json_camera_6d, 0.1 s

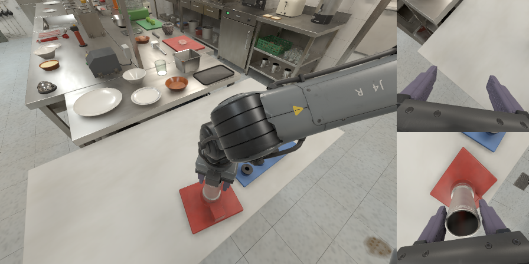R 45 145 442, 0 65 76, 95 23 -21, 60. L -513 160 254, 10 14 98, 89 44 -15, 94. Base. Camera 615, 0 -65 -76
{"right": {"position": [0.045, 0.145, 0.442], "rotation": [0.312, -0.722, 0.618, 0.950, 0.235, -0.205], "gripper": 0.060}, "left": {"position": [-0.513, 0.160, 0.254], "rotation": [0.450, -0.890, 0.078, 0.887, 0.435, -0.154], "gripper": 0.094}, "base": [0.000, 0.000, 0.000]}

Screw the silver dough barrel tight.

{"right": {"position": [0.045, 0.145, 0.442], "rotation": [-0.144, -0.751, 0.644, 0.990, -0.113, 0.090], "gripper": 0.060}, "left": {"position": [-0.513, 0.160, 0.254], "rotation": [0.450, -0.890, 0.078, 0.887, 0.435, -0.154], "gripper": 0.094}, "base": [0.000, 0.000, 0.000]}
